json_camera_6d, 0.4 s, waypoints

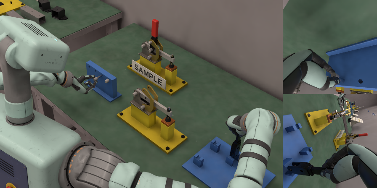R 316 126 1219, 33 47 82, -69 -48 55, 2, tips 13 30 104, 18 44 106, 5 44 105. L -192 -57 1510, 67 -42 61, -41 -90 -17, 3, tips 13 -28 104, 13 -49 106, 5 -38 53. Base. Camera 1034, 1 -76 -65
{"right": {"position": [0.316, 0.126, 1.219], "rotation": [-0.647, 0.745, -0.164, -0.688, -0.477, 0.547], "gripper": 0.002, "thumb": [0.013, 0.030, 0.104], "index": [0.018, 0.044, 0.106], "middle": [0.005, 0.044, 0.105]}, "left": {"position": [-0.192, -0.057, 1.510], "rotation": [-0.617, 0.139, 0.775, -0.412, -0.895, -0.168], "gripper": 0.003, "thumb": [0.013, -0.028, 0.104], "index": [0.013, -0.049, 0.106], "middle": [0.005, -0.038, 0.053]}, "base": [0.000, 0.000, 0.000]}

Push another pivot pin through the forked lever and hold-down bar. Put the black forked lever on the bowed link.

{"right": {"position": [0.254, 0.045, 1.206], "rotation": [-0.821, 0.570, 0.032, -0.370, -0.574, 0.731], "gripper": 0.000, "thumb": [0.018, 0.067, 0.082], "index": [0.015, 0.020, 0.092], "middle": [0.004, 0.032, 0.097]}, "left": {"position": [-0.159, -0.009, 1.433], "rotation": [-0.489, 0.351, 0.799, -0.539, -0.841, 0.040], "gripper": 0.000, "thumb": [0.014, -0.040, 0.101], "index": [0.016, -0.036, 0.101], "middle": [0.005, -0.037, 0.053]}, "base": [0.000, 0.000, 0.000]}
